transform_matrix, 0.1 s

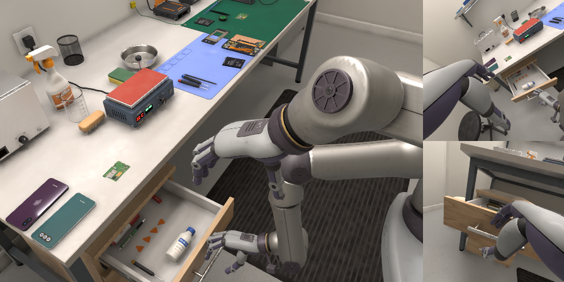R 548 -55 540, 47 30 -83, 88 -26 40, 60, tips 17 13 137, 26 89 138, 6 90 138, -15 90 134. L 487 66 1107, 0 0 -100, -98 21 0, 106, tips 17 12 136, 28 -115 137, 6 -116 138, -18 -116 134. Camera 450 418 1537, 17 -69 -70, -97 -24 0
right matrix: 0.097 0.877 0.470 0.548 0.918 -0.262 0.299 -0.055 0.386 0.402 -0.831 0.540; gripper: 0.060; thumb: 0.017 0.013 0.137; index: 0.026 0.089 0.138; middle: 0.006 0.090 0.138; ring: -0.015 0.090 0.134
left matrix: -0.213 -0.977 0.000 0.487 -0.977 0.213 0.000 0.066 0.000 0.000 -1.000 1.107; gripper: 0.106; thumb: 0.017 0.012 0.136; index: 0.028 -0.115 0.137; middle: 0.006 -0.116 0.138; ring: -0.018 -0.116 0.134

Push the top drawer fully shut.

right matrix: 0.099 0.877 0.470 0.551 0.917 -0.264 0.299 -0.055 0.386 0.401 -0.831 0.541; index: 0.026 0.090 0.138; middle: 0.005 0.089 0.138
